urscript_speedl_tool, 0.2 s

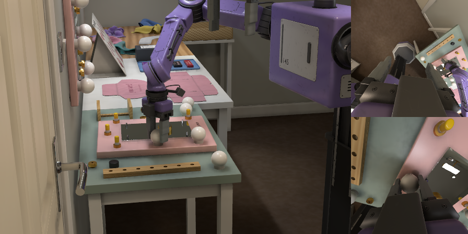R -68 607 1674, -1 100 0, -71 -1 71, 46. L 126 207 1299, -1 100 0, -73 -1 68, 94. Base. Camera 662, -1 31 95, 100 2 0

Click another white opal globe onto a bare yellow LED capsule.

speedl(in_tool([0.000, 0.000, 0.000, 0.00, 0.00, 0.00]), a=5) # right
rq_move(157) # right
speedl(in_tool([0.000, 0.000, 0.000, 0.00, 0.00, 0.00]), a=5) # left
rq_move(0) # left
set_base([0.000, 0.000, 0.00])
